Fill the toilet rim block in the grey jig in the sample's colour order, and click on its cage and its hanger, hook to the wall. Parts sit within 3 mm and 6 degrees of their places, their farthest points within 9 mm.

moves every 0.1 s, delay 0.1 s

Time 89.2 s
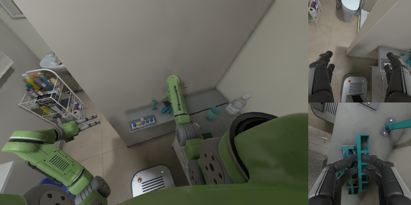C553 R529668367501600500434501575013t518485646i518514646m482514646r482486646e539620292 L401637311509580559588466533126t518574647i518426647m482426647r482574647e439640237 E484553

Rm500501500
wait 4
R501500499
hold
R501500499
hold
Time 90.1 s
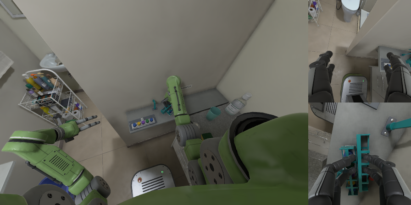C553 R529668367501600500434501575017t518484647i518516646m482517647r482483647e539620292 L401637311509580559588466533126t518574647i518426647m482426647r482574647e439640237 E484553

hold
Rt500501500i500499500m500499500r500501500
Rt500505500i500495500m500495500r500505500
hold
Rt500505500i500495500m500495500r500505500
Rt500505500i500495500m500495500r500505500
Rt500503500i500495500m500495500r500505500
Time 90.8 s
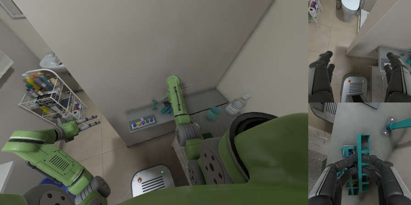C553 R530668367501600500434501575008t518489647i518512647m482513647r482488647e539620292 L401637311509580559588466533126t518574647i518426647m482426647r482574647e439640237 E484553

Rt500501499i500498499m500498499r500502499
Rt500504498i500493497m500493497r500506497
Rt500508496i500488494m500489494r500511494
Rt500510496i500486494m500486494r500514494
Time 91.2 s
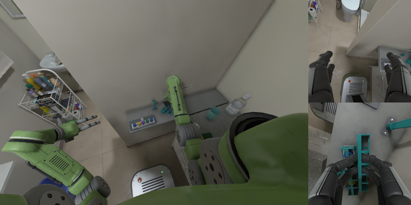C553 R530668367501600500434501575006t518489647i518511647m482511647r482489647e539620292 L401637311509580559588466533126t518574647i518426647m482426647r482574647e439640237 E484553

Ri500487494m500487494
R501499499
R501498499t500497501i500504502m500504502r500496502
R501497499t500502501i500499502m500499502r500501502
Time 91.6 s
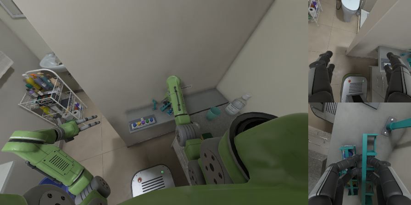C553 R530668367501600500434501575000t518494645i518506644m482506644r482495645e539620292 L401637311509580559588466533126t518574647i518426647m482426647r482574647e439640237 E484553

R500495499i500499502m500499502
R500492499i500497501m500496501
R500491499t500503499i500495498m500495498r500505498
R501493499t500507497i500489495m500490495r500511495
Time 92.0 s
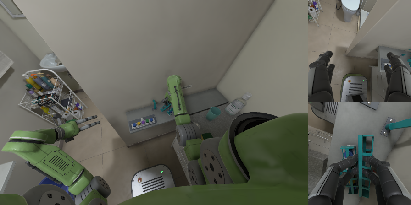C553 R530666367501600500434500575000t518494647i518507647m482507647r482493647e539620292 L401637311509580559588466533126t518574647i518426647m482426647r482574647e439640237 E484553

Rt500510495i500485492m500485492r500516492
Rr500515493
R500499499
Ri500486494
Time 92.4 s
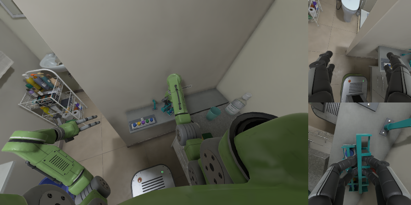C553 R530665367501600500434501575000t518495646i518506646m482505646r482496646e539619292 L401637311509580559588466533126t518574647i518426647m482426647r482574647e439640237 E484553

hold
hold
R501497499
R501492499
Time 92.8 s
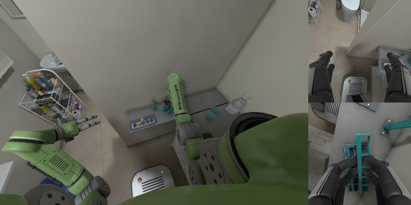C553 R530665367501600500434501575000t518495646i518506647m482505646r482496646e539619292 L401637311509580559588466533126t518574647i518426647m482426647r482574647e439640237 E484553

R501486499
R500482499
R504481501500501501500
R509482503500502501500
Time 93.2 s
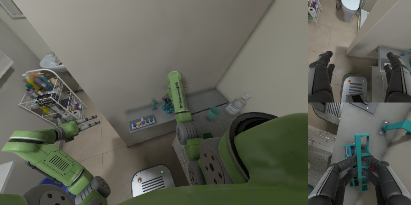C553 R530659367501600500434500575000t518495646i518506647m482505646r482496646e539616293 L401637311509580559588466533126t518574647i518426647m482426647r482574647e439640237 E484553

R519486507501504501500
R528492511501507501500i500486493
R534496513501509501500
R537497514502509501500e513500511
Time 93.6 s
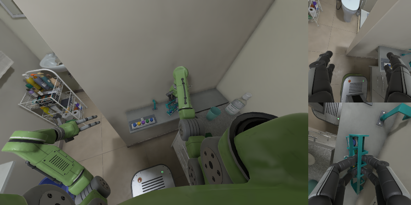C553 R538654371499600501439499580000t518495646i518506647m482506646r482495647e541613296 L402637311509580559588466533126t518574647i518426647m482426647r482574647e439640238 E484553

R537497513502509501500e514502511
R538498512502509501500
R537498512501509500500
R537500511500510499500
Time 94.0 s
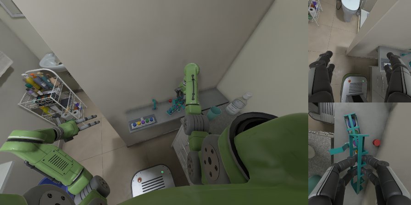C553 R551653376498600503449496586000t518495646i518506647m482506646r482495647e547611300 L401636311509580559588466533126t518574647i518426647m482426647r482574647e438639238 E484553

R538501510500510499500
R538502509499510499500
R538503509499510499500
R538503509499510499500
